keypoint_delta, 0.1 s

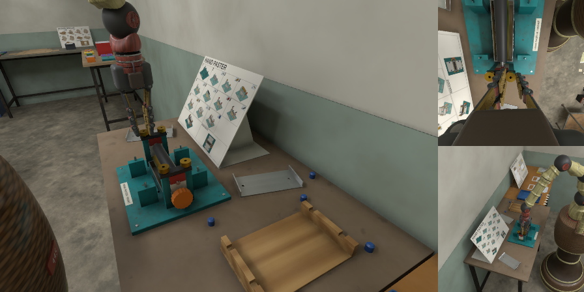R -229 293 645, 0 100 1, -87 0 -50, 23. Base. Camera 433, -2 49 87, 100 3 0

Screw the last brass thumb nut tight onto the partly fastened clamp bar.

R500501499498500480506500520 B500500500
